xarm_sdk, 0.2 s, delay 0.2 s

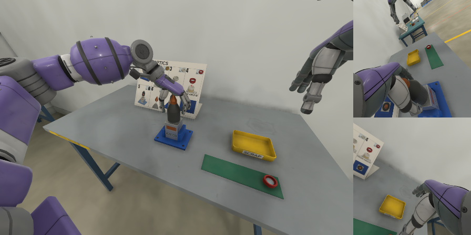R 533 -62 1111, 0 0 -100, 100 0 0, 96, tips 15 -12 123, 21 106 124, 4 106 125, -13 107 122. L 518 268 969, 0 1 -100, -47 88 1, 65, tips 15 -7 124, 21 -87 125, 4 -86 125, -12 -87 122. Base. Camera 187 46 1225, 68 43 -59, 53 -85 0
right.set_servo_cartesian([532.7, -61.7, 1111.0, 179.9, 0.0, 90.0])
right.set_gripper_position(850)
right.move_thumb(14.9, -12.1, 123.1)
right.move_index(21.1, 105.6, 124.2)
right.move_middle(3.9, 106.3, 125.3)
right.move_ring(-12.5, 106.7, 121.6)
left.set_servo_cartesian([518.5, 268.0, 969.3, 179.5, 0.3, -151.9])
left.set_gripper_position(572)
left.move_thumb(15.0, -7.0, 124.4)
left.move_index(21.1, -86.7, 125.2)
left.move_middle(4.2, -86.4, 124.8)
left.move_ring(-12.4, -87.3, 121.7)
base.move(0.0, 0.0, 0.0)

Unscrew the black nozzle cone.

right.set_servo_cartesian([532.9, -62.0, 1110.8, 180.0, 0.0, 90.0])
left.set_servo_cartesian([519.6, 266.7, 968.9, 179.8, 0.2, -201.8])
left.move_thumb(15.1, -7.3, 124.4)
left.move_middle(4.2, -86.5, 124.8)
left.move_ring(-12.4, -87.5, 121.7)
